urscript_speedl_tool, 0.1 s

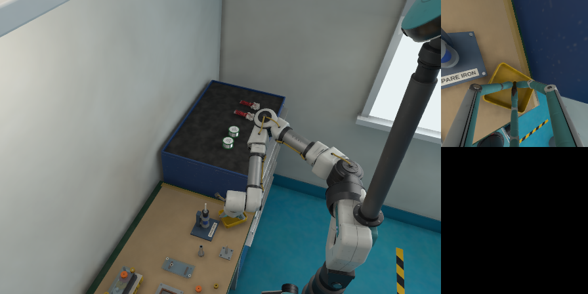R 104 1309 943, 3 89 45, 90 -23 38, 10, tips 0 -11 199, 9 5 199, -10 6 199. Camera 1340, 3 69 73, 100 -4 0

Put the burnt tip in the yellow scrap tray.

speedl(in_tool([0.000, 0.000, 0.000, 0.00, 0.00, 0.00]), a=5)
rq_move(236)
set_thumb([0.000, -0.014, 0.002])
set_index([0.024, 0.006, 0.002])
set_middle([0.000, 0.000, 0.000])
